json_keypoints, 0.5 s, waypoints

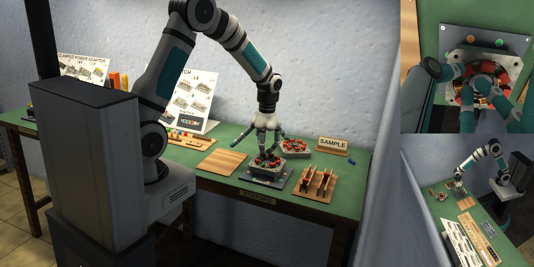R 550 -114 90, 0 0 -100, -59 -81 0, 20, tips 0 -18 147, 113 -37 129, 10 15 146, -10 15 146, -111 -36 131. Base. Camera -477 -632 644, 72 57 -40, 62 -78 0
{"arm": {"points": [549.9, -113.7, 210.4, 561.9, -97.9, 90.3, 538.5, -130.4, 90.4], "thumb": [0.0, -18.2, 146.5], "index": [112.7, -36.8, 129.3], "middle": [10.5, 14.7, 146.3], "ring": [-10.3, 14.6, 146.1], "little": [-111.5, -36.1, 130.5]}, "base": [0.0, 0.0, 0.000]}

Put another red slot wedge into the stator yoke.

{"arm": {"points": [585.1, -285.6, 205.8, 605.7, -278.2, 86.0, 566.5, -293.8, 85.7], "thumb": [0.0, -19.1, 146.5], "index": [113.2, -37.2, 128.8], "middle": [11.3, 15.5, 146.3], "ring": [-11.2, 15.5, 146.1], "little": [-112.5, -36.9, 129.4]}, "base": [-0.1, 0.1, 0.000]}
